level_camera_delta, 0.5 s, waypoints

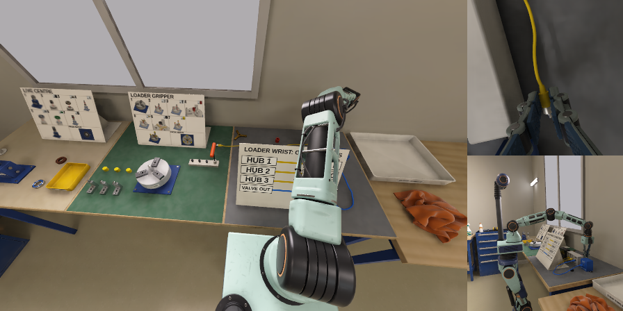R 445 645 600, -13 99 0, 6 1 100, 14. Base. Camera 1560, 0 79 62, 100 0 0

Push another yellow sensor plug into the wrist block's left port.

R451441463494457499486
